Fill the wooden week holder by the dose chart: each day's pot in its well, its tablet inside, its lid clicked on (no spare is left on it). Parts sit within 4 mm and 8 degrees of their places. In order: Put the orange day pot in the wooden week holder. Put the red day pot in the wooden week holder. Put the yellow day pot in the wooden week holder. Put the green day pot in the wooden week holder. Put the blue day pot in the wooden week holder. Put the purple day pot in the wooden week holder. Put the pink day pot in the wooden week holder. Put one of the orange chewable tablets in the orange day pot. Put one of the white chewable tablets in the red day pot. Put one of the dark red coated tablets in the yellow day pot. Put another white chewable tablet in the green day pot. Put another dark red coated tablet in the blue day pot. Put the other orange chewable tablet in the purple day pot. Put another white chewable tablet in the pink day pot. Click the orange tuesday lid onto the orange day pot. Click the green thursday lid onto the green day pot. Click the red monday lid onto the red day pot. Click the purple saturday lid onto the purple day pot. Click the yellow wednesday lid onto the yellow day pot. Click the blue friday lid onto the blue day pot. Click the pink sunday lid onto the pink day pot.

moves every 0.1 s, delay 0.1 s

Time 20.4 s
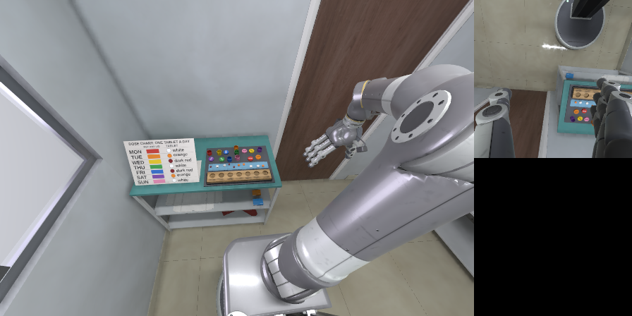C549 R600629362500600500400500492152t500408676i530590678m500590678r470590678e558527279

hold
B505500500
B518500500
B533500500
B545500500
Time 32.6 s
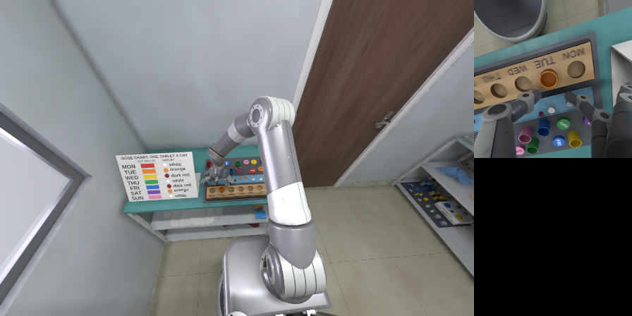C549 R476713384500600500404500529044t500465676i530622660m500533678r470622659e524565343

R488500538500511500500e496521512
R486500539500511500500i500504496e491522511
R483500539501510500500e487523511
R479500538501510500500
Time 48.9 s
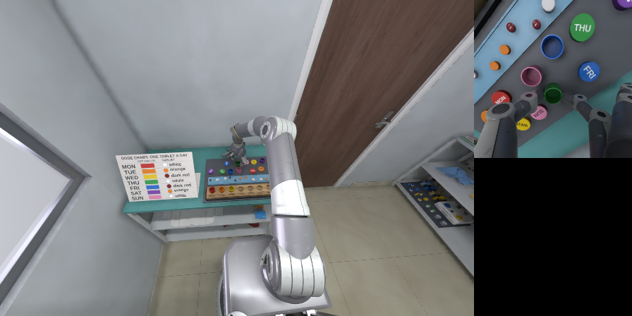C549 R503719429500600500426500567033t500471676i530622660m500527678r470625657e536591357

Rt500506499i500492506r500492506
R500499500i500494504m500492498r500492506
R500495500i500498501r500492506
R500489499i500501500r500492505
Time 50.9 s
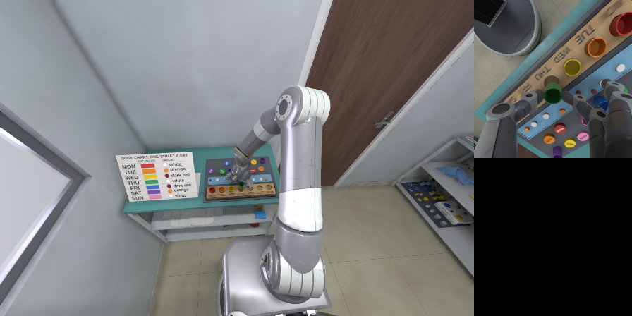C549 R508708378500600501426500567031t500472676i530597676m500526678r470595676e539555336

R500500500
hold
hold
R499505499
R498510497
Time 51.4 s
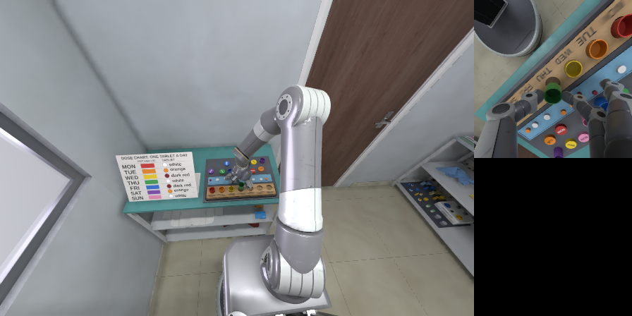C549 R508708377500600500426500567031t500472676i530597676m500526678r470595676e539555336

R498512497
R499510498
R500509500
R500508500
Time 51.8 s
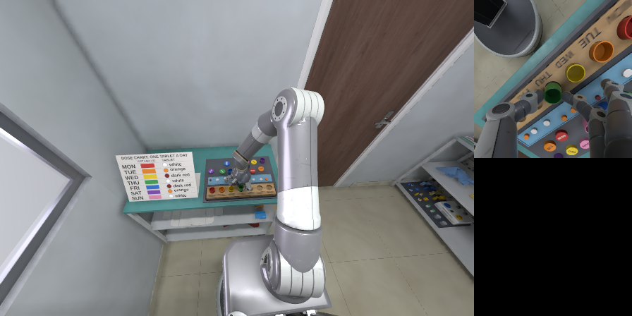C549 R507713376500600500426500567031t500472676i530597676m500526678r470595676e538558338

R500506500
R500505500t500504499m500494499
Rt500501500m500498500
R500502500t500499500m500501500
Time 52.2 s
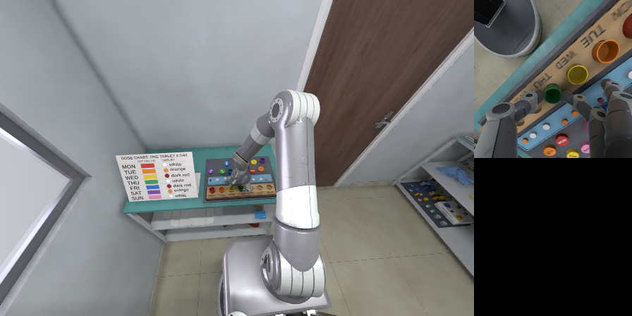C549 R507716376500600500426500567031t500472676i530597676m500526678r470595676e536560340

Rt500498500m500502500
Rt500496500m500503500
Rt500495500m500504500
Rt500495500i500513492m500504500r500514492
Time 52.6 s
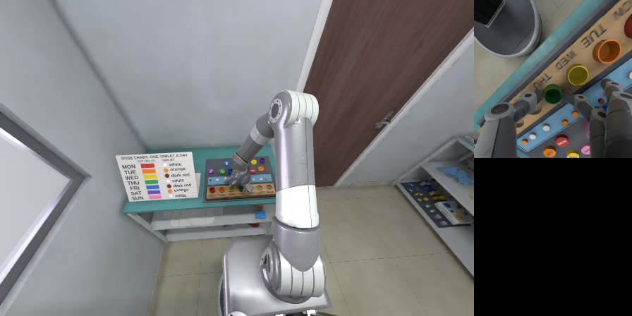C549 R507717376500600500426500567037t500469676i530597676m500529678r470595676e536560340

Rt500497500i500520488r500519489
R500497500i500520487r500520488
R500492500i500515489r500517488
R497487505i500506495r500512491
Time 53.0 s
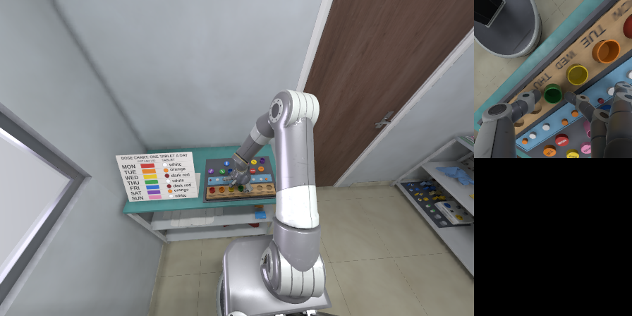C549 R507716376500600500426500567044t500465676i530617664m500532678r470614665e536560340

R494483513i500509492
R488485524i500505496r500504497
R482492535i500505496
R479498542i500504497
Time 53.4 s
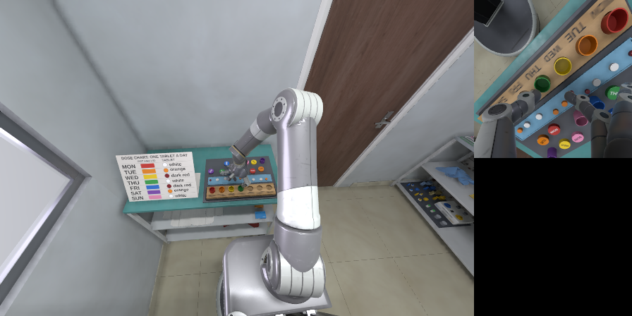C549 R503709385500600500426500567044t500465676i530622660m500532678r470624658e537558339

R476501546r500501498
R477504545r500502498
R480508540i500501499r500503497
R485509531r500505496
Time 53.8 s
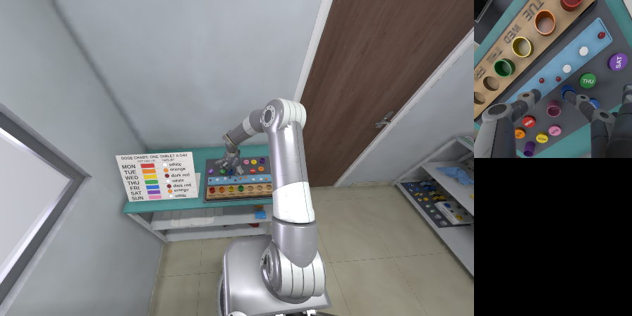C549 R493710404500600499426501567044t500465676i530625657m500532678r470621660e533569346

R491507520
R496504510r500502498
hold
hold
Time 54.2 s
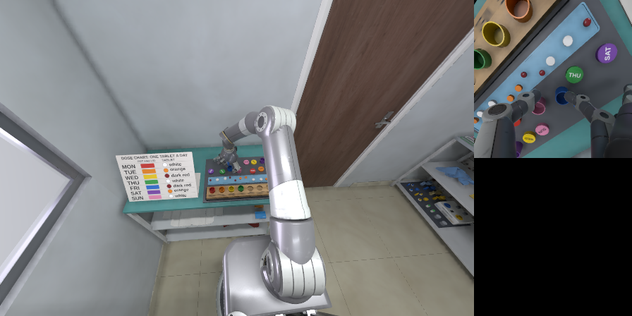C549 R490713412500600500426501567044t500465676i530625657m500532678r470625657e530577351

hold
hold
R499499503500498500500
R498499507500496500500
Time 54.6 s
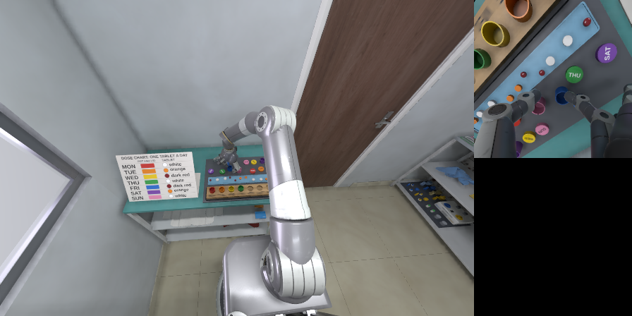C549 R490713412500600500425500567044t500465676i530625657m500532678r470625657e530577351

R497500513500494500500
R497501516500492500500
R498500513500493500500
R499500508500496500500
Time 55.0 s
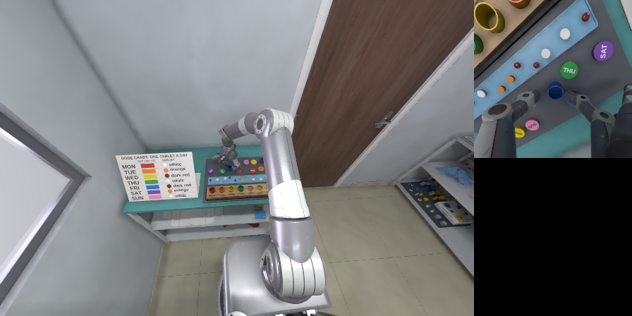C549 R489713418500600500419500559044t500465676i530625657m500532678r470625657e530581352

R499499504500498500500
hold
hold
hold
hold
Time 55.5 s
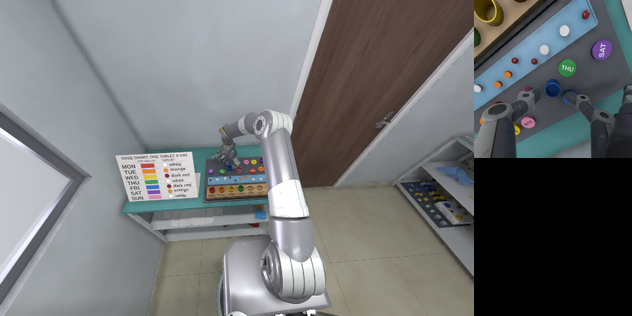C549 R488713419500600500417500556044t500465676i530625657m500532678r470625657e529583353

R500507500
R500514501t500505500m500495500
R500515500m500494500
R500511500t500505500
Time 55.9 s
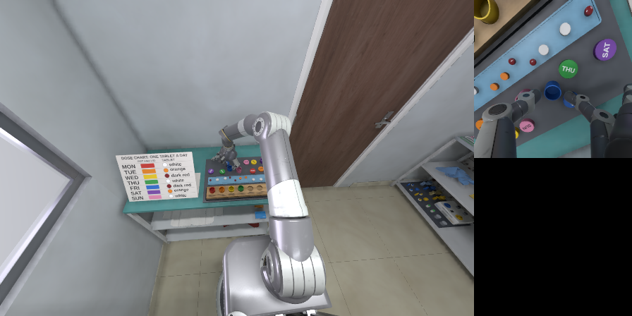C549 R488717419500600499417501556040t500467676i530625657m500530678r470625657e529585354

R500507500t500505500m500495500
Rt500504499i500498502m500495498r500499501
Rt500506498i500493506m500491497r500493506
Ri500493506m500491497
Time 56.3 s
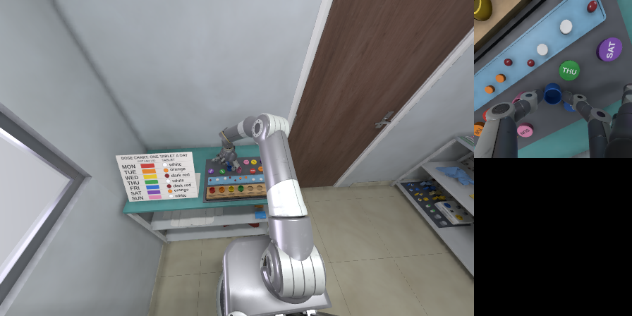C549 R488719419500600500417500556032t500471676i530624658m500526678r470624657e528587355

Rt500506498i500492506m500491497r500492506
Ri500492506m500491498r500492506
Ri500492506r500492506
R501495500i500492505r500492505
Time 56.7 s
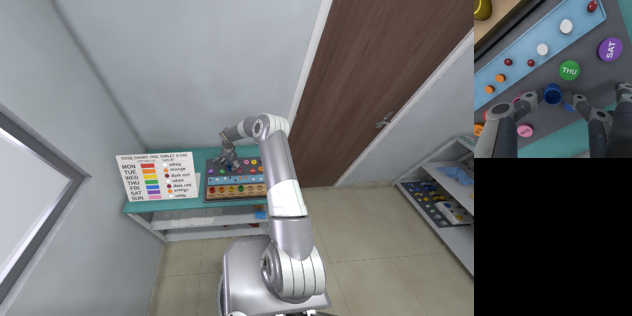C549 R488719419500600500417500556031t500471675i530614665m500526678r470614665e528587355

R502489498t500505499i500492505r500492505
R505481494i500492505r500492505
R510477488i500492505r500492505e514476490
R517480480i500492504r500492504
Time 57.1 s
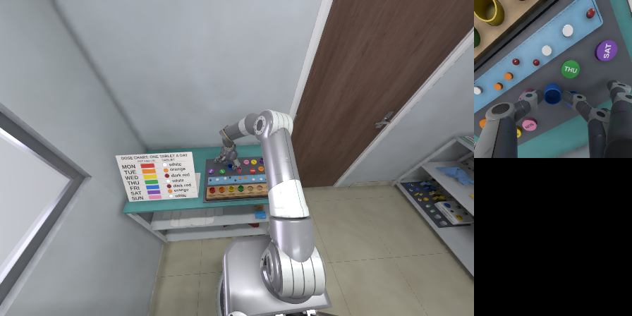C549 R490713417500600500417500556031t500471676i530605672m500526678r470605672e530583353

R524487473
R527493468
R529498466i500496502r500496502
R530500465
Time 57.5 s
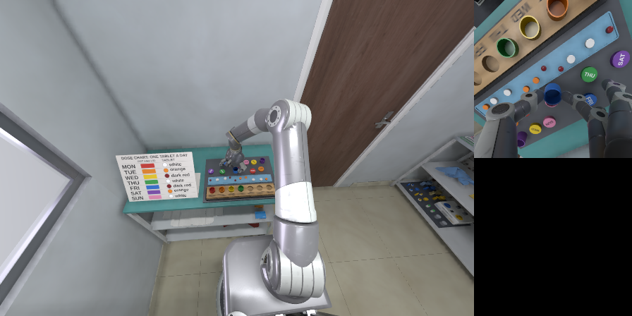C549 R500708405500600500417500556031t500471676i530598675m500526678r470598675e538570347

R530500465
R529500465
R529500466
R526500470
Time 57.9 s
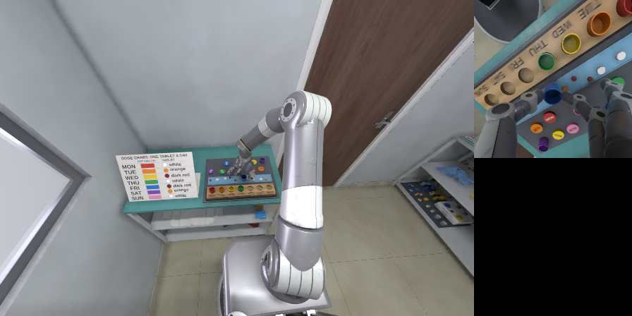C549 R513708389500600500417500556031t500471676i530595677m500526678r470595677e544561340

R523500474
R516500481
R509500489500500500500
R504500495
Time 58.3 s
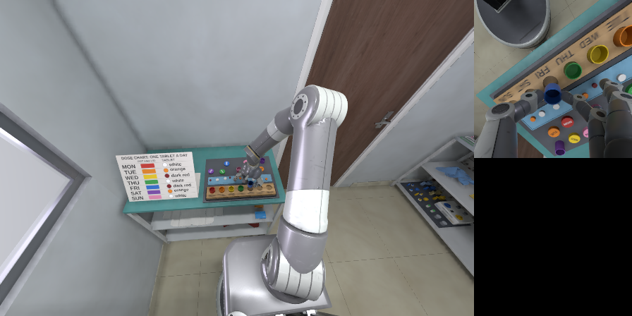C549 R522708379500600500417500556031t500471676i530595677m500526678r470594677e548555335

R501500499
R500500500499500500500
hold
hold
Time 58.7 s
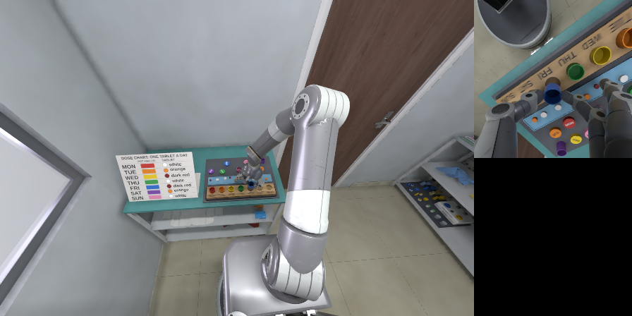C549 R523708378500600500417500556031t500471676i530595677m500526678r470594677e549555334

hold
R498506498
R498511497
R498512497
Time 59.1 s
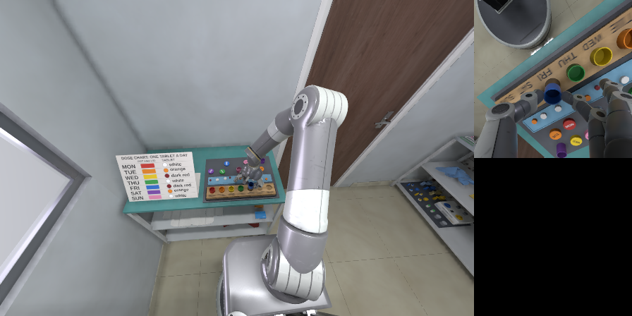C549 R522710378500600500417500556031t500471676i530595677m500526678r470594677e549555335

R499510498
R500509499
R500508500
R500507501
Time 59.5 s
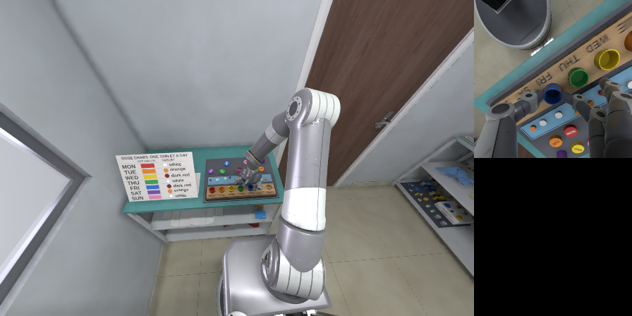C549 R522715377500600500417500556031t500471676i530595677m500526678r470594677e547558338

R500505501t500504499m500493498
R500503500t500501500m500498500
Rt500499500m500501500
Rt500498500m500502500
Rt500496500m500503500
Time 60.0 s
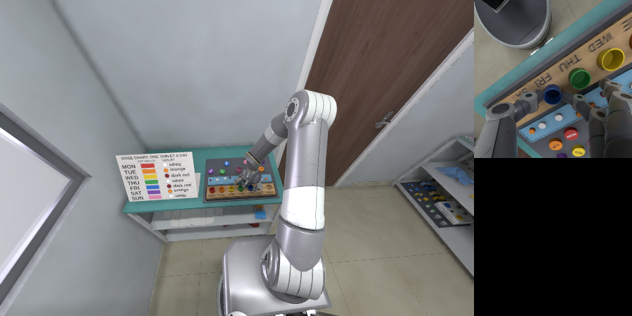C549 R522717377500600500417500556034t500470676i530595677m500527678r470594677e547560339

R500501500t500495500m500504500
Rt500494500i500515492m500506500r500515492
Rt500494500i500522487m500507500r500522487
R502497503500502500500t500495500i500523486m500506500r500522486
R504492507500504500500t500496500i500515489m500505500r500515489
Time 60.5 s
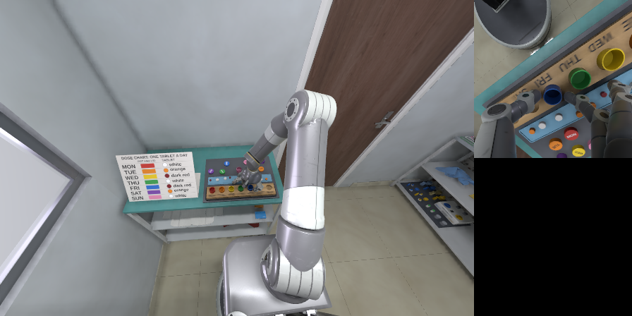C549 R522717377500600500418500557045t500464676i530610668m500533678r470610668e547560339

R507486516500507500500t500501500i500510492m500501500r500510492
R510482524500511500500i500506495m500498500r500507495
R514485531500515500500e513502499
R515493535500517500500
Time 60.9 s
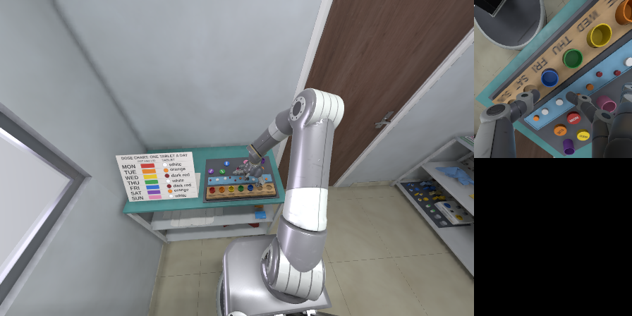C549 R525710386500600500426500568048t500463676i530624658m500534678r470624658e549558337

R517498537500517500500t500501500
R517500538500517500500r500502498
R516500537501517500500i500500499
R516500537501517500500
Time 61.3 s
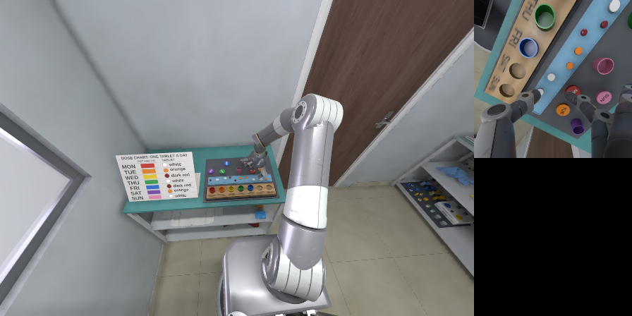C549 R533709402500600500447500585045t500464676i530624657m500533678r470623659e553564341

R516500537500518500500i500501499
R516500537501518500500i500503497
R516500537501517500500i500503497
R516501537501517500500i500505496
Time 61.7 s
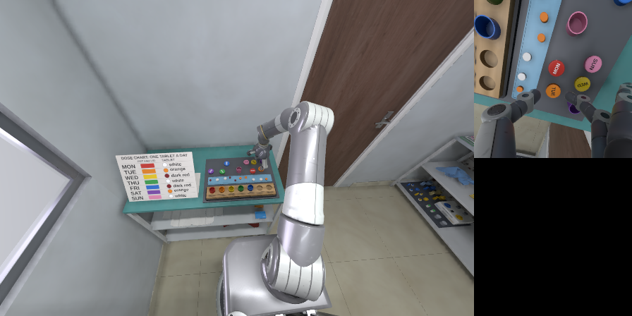C549 R541709418500600500472500596045t500464676i530621660m500533678r470623659e554572346

R515505534501515500500i500503497
R514509530501513500500
R509508522501510500500i500504496
R505506513501506499500i500503497
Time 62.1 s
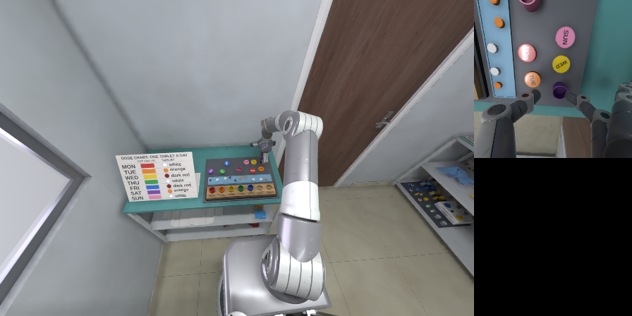C549 R547712433499600500495500600045t500464676i530620661m500533678r470623659e553584352

R503503506501503499500
hold
Ri500503497
R500500500
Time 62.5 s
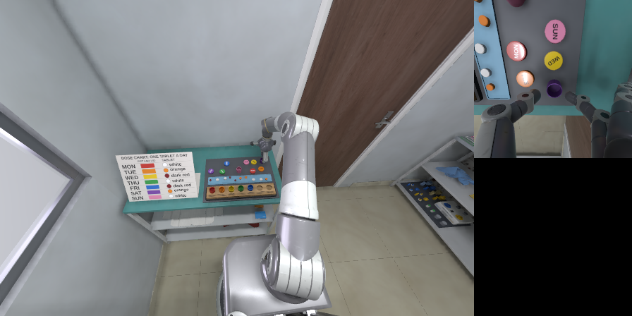C549 R548713435500600500499500600045t500464676i530619662m500533678r470623659e553588354

Ri500503497
Ri500506495
hold
Ri500507493
R500500500i500503497
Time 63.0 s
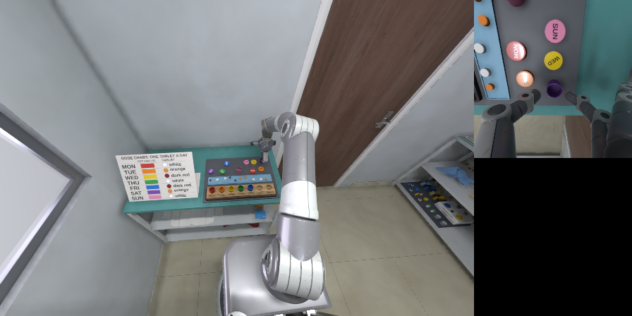C549 R548713435500600500499500600045t500464676i530622660m500533678r470623659e553588354

R500506501i500502498
R500512503t500502500m500498500r500502498
R500514503t500505500i500503497m500495500
R501512501
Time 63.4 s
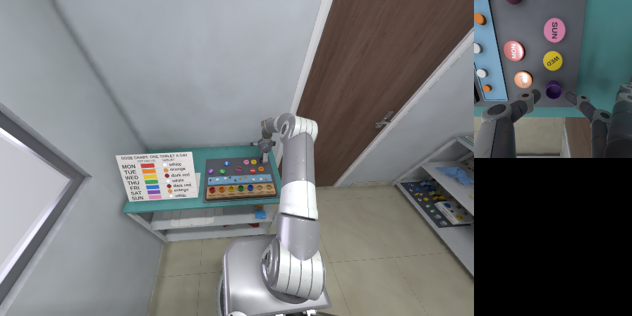C549 R548716436500600500499500600045t500465676i530622660m500533678r470623659e552590355

R501507500t500505500m500495500
R500504500t500505500m500495500
Rt500501500m500499500
Rt500503499i500502498m500495498r500501499
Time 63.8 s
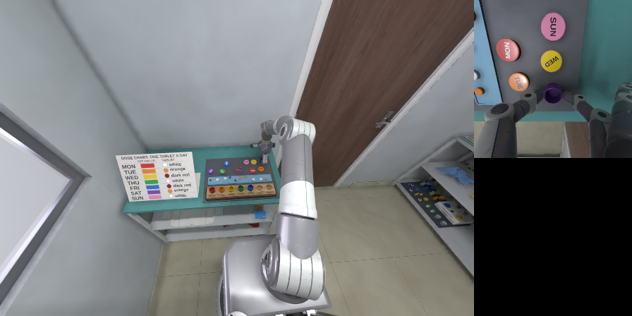C549 R548719436500600500499500600034t500470676i530621661m500527678r470622660e552593356

R500500499t500505498i500498502m500491497r500497503
Ri500494505r500493506
Rt500505499i500492506r500491507
R500496500i500492506r500491506
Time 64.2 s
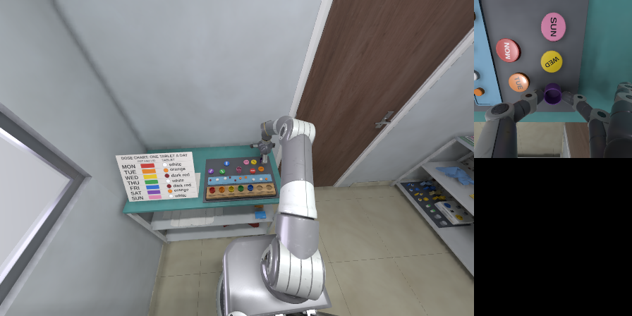C549 R548719436500600500499500600032t500471675i530618663m500526677r470619662e552593356

R500490499i500494504r500493505
R499482493i500495504r500494504
R498476485i500495503r500492505e506473489
R496478473i500495503r500495503
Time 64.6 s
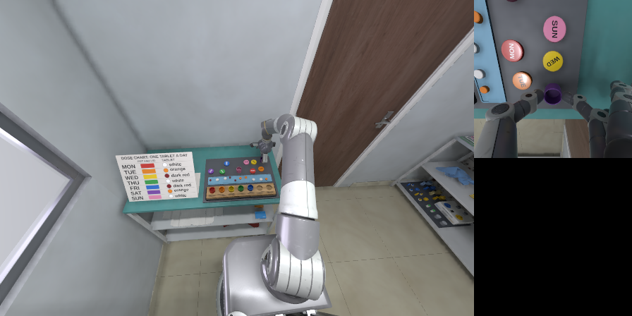C549 R548715435500600500499500600032t500471675i530609669m500526677r470609669e552589354

R494485462
R492492456i500496502r500497501
R492497452
R493500450i500496502r500496502
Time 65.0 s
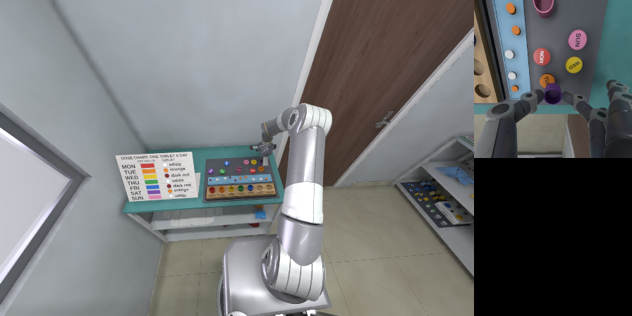C549 R545708420500600501499499600032t500471676i530604672m500526677r470603673e554572346

R492500450i500496502r500495502
R492500451
R492500451
R492500455i500497501r500497501
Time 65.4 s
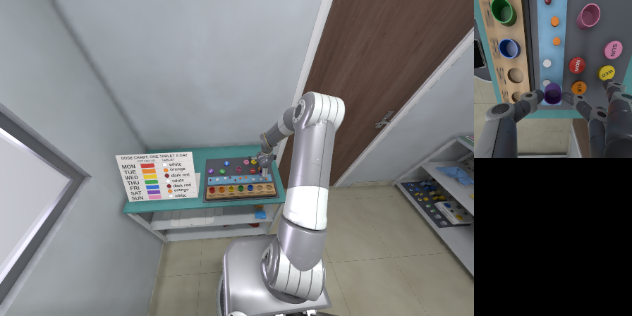C549 R542708397500600501499499600032t500471676i530600674m500526677r470597675e552560338

R493500461
R496500471
R498500482i500497501
R499500492
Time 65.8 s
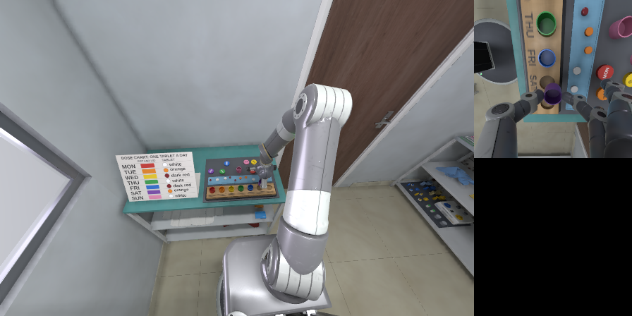C549 R539708380500600501499499600032t500471676i530597676m500526677r470595676e549553332

R499500498
R499500500499500501500
hold
hold
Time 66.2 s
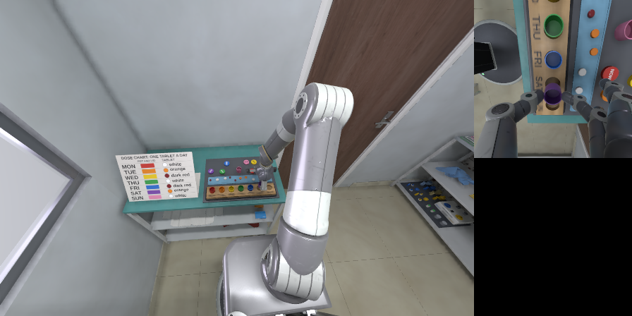C549 R538708378500600500499500600032t500471676i530594676m500526677r470595676e549552332

R498506500
R496511499
R497512499
R498510500
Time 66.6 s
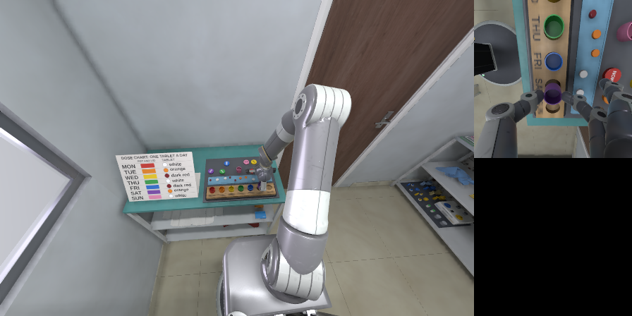C549 R537711378499600500499500600032t500471676i530594676m500526677r470595676e549554333

R499509500
R499508500
R500507500
R500505500t500504499m500494499
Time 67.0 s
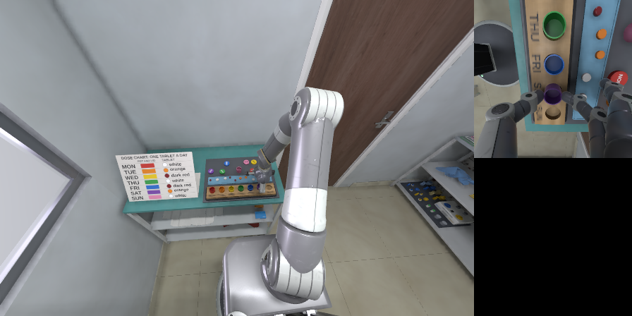C549 R536715378499600500499500600032t500471676i530594676m500526677r470595676e548557336

R500503500t500501500m500498500
Rt500499500m500501500
Rt500498500m500502500
Rt500496500m500503500
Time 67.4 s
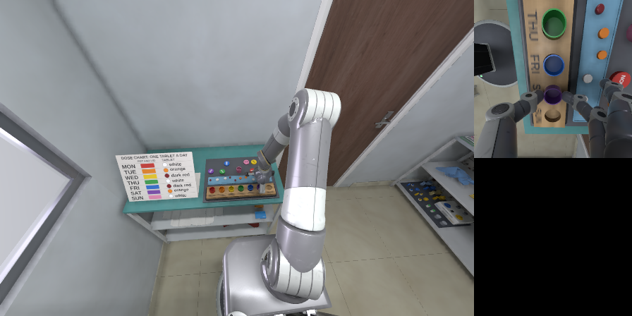C549 R536716378499600500499500600034t500470676i530594676m500527678r470595676e548558337

Rt500496500m500504500
Ri500506497r500505498
Rt500498500i500516491m500503500r500517491
R500497500t500498500i500517491r500520489
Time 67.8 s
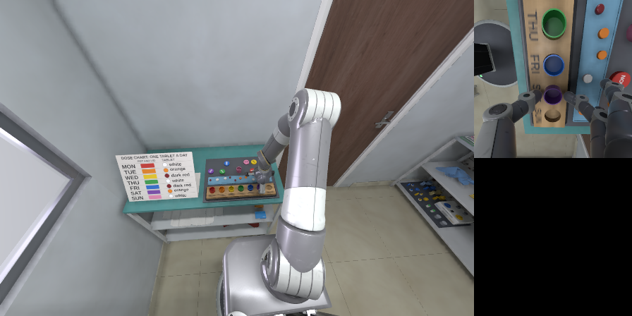C549 R536716378499600500499500600041t500466676i530597675m500531678r470597675e548558337

R500493500500500499500i500516490r500519488
R496487504i500514490m500501500r500514489
R490482510i500512491r500510492
R484485519i500509493
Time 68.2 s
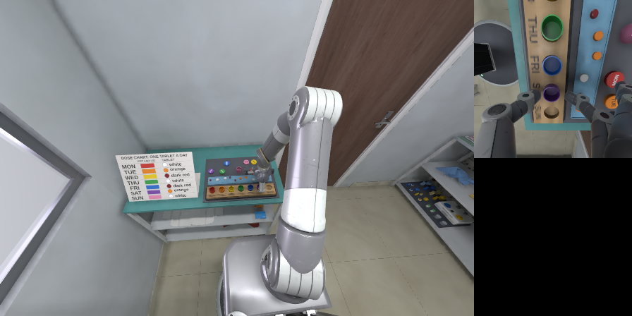C549 R535712379500600500499500600044t500465676i530617663m500533678r470619661e547556335

R477492528i500505496r500503497e494507508
R470498535
R467500538r500501499
R465500539
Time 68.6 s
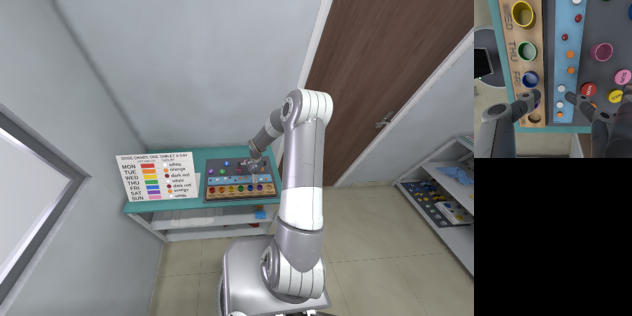C549 R524709392500600500499500600045t500465676i530624657m500533678r470624658e543558338

R466500539
R469504536
R472508532
R479509525
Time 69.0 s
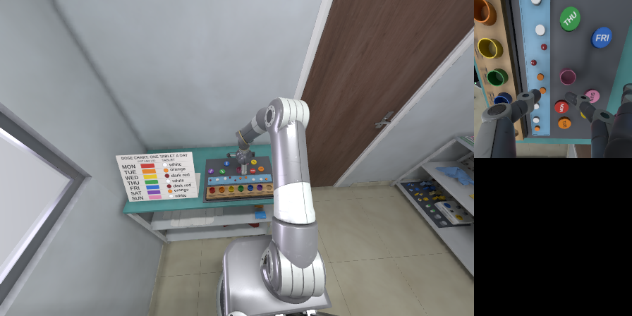C549 R510710409500600499499501600045t500465676i530624657m500533678r470625657e535568346

R487507516
R494504508
hold
R499500500
